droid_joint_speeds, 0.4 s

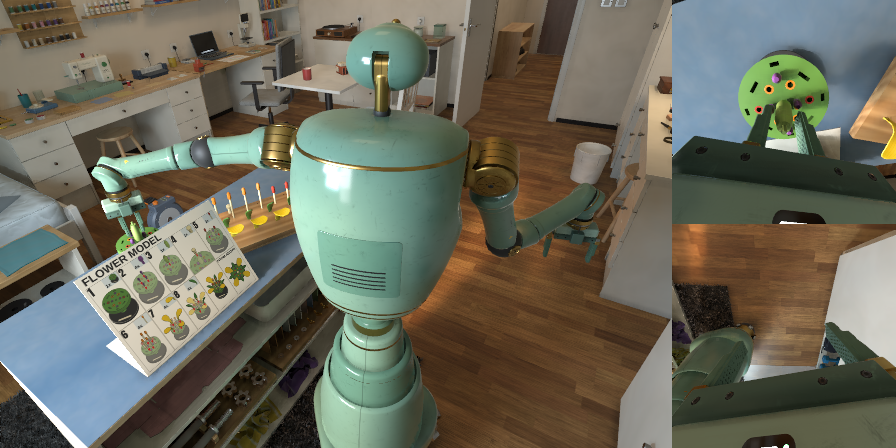R joints 26 11 48 85 39 -133 -2, 350 -558 43, 0 -1 -100, 0 -100 1, 110. L joints 59 64 118 52 -43 -104 -39, 8 774 171, 0 -1 -100, 75 -66 1, 33. Torso joints 379. Base. Camera -783 -187 876, 78 27 -57, 29 -95 -5

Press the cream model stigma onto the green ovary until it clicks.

[0.00, 0.00, 0.00, 0.00, 0.00, 0.00, 0.00, 0.00, 0.60, -0.08, -0.71, 0.31, 0.12, -0.43, 0.14, 0.70, 0.000, 0.000, 0.000, 0.000]
